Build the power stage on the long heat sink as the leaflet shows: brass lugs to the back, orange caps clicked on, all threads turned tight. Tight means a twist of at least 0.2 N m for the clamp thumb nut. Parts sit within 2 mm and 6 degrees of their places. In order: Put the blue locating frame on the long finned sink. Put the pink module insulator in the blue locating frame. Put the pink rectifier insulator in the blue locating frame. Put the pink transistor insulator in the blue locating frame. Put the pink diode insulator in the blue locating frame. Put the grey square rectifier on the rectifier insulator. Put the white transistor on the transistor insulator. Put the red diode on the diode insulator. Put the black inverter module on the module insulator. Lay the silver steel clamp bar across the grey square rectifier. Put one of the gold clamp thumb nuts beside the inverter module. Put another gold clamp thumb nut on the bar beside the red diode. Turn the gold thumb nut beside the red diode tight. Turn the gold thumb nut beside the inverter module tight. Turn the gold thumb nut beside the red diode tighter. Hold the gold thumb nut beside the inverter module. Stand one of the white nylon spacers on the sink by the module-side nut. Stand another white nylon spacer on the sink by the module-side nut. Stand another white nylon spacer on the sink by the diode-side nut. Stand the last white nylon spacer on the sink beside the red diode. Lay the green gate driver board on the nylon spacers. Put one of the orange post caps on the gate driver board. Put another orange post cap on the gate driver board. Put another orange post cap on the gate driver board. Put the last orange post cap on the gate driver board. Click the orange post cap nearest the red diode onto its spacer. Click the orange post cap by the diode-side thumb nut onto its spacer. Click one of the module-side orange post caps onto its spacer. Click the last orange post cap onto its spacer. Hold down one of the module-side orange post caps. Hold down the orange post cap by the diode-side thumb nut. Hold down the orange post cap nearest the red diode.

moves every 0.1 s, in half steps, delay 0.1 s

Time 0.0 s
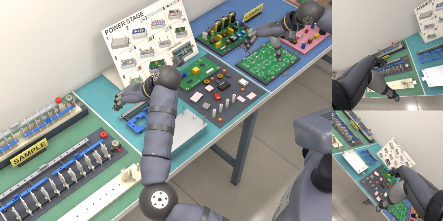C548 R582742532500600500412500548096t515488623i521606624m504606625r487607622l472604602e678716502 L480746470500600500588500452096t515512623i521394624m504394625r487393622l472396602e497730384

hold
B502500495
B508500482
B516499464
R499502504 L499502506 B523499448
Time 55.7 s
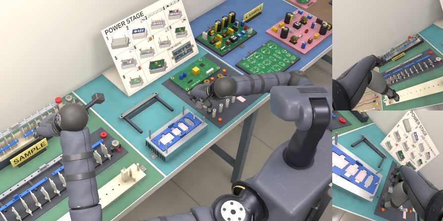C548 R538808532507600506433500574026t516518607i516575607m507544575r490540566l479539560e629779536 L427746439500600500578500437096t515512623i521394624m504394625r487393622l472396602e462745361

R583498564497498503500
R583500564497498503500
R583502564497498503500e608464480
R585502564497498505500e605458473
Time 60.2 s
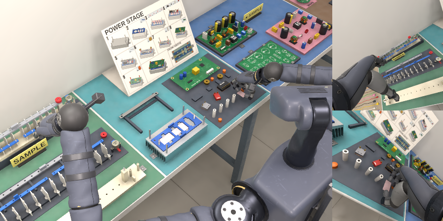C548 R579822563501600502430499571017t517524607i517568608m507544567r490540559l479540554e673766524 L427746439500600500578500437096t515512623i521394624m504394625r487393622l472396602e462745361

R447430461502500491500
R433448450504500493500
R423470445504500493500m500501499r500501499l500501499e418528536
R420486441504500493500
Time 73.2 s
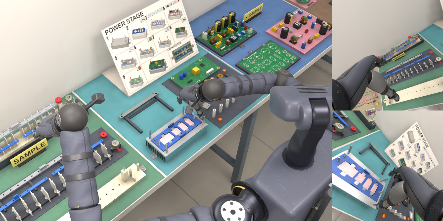C548 R524803523511599513425500566053t515500625i515591625m507544574r490540566l479538559e608778534 L427746439500600500578500437096t515512623i521394624m504394625r487393622l472396602e462745361

R519488528496462499500t500509499i500488500
R525492535494462501500t500510499i500488500
R528496539494462501500t500511500i500495500
R526498539496462501500t500510500i500495500
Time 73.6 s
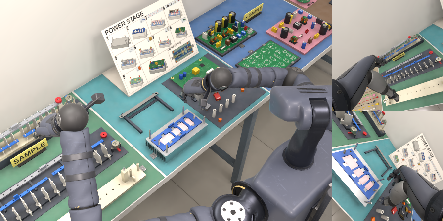C548 R528801529508599512410502543033t515512624i515577625m507544574r490540566l479538559e621776537 L427746439500600500578500437096t515512623i521394624m504394625r487393622l472396602e462745361

R525500537496462499500t501508500i501490499m500500499r500500499l500501499
R525502537496462499500t500499500i500497500m499500500r499500500l500501500
R526504539496462499500t500504499i500495499
R526506539496462501500t499500500i500504500r500500501
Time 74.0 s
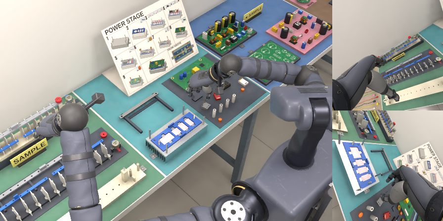C548 R533801537505599511401504516023t515519624i515571625m506544574r490540566l479539559e632775537 L427746439500600500578500437096t515512623i521394624m504394625r487393622l472396602e462745361

R523510538496462501500t500501500i500503500
R523516536496462499500
R522524532496462499500
R519528528496460499500
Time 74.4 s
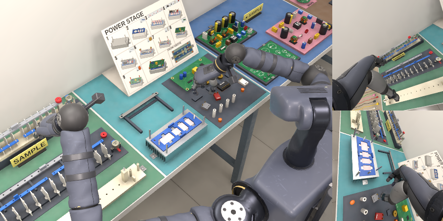C548 R538804545503600509401504488024t515520624i516573625m506544574r490540566l478539559e636775537 L427746439500600500578500437096t515512623i521394624m504394625r487393622l472396602e462745361

R516534525496460499500
R513538520496462499500
R510542516496462501500
R507542513496462501500e481510498
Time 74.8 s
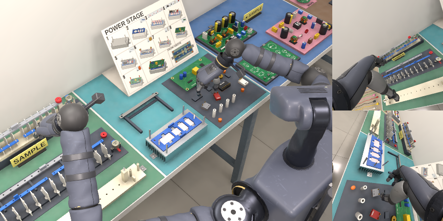C548 R541811550501600506408503460024t515520624i516574625m506544574r490540566l478539559e635778536 L427746439500600500578500437096t515512623i521394624m504394625r487393622l472396602e462745361

R506542509498462499500e475508500
R503538505498462499500e467508500
R500534502496462499500
R500526500496460499500
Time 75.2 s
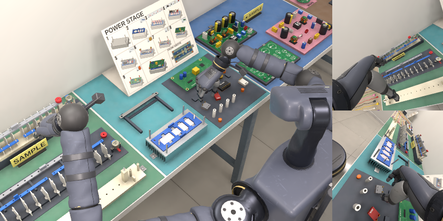C548 R542820551500600503423502436024t515520624i516574625m506544574r490540566l478539559e628780536 L427746439500600500578500437096t515512623i521394624m504394625r487393622l472396602e462745361

R500520502496460501500
R500512502498464500500
R500506500498478499500
hold
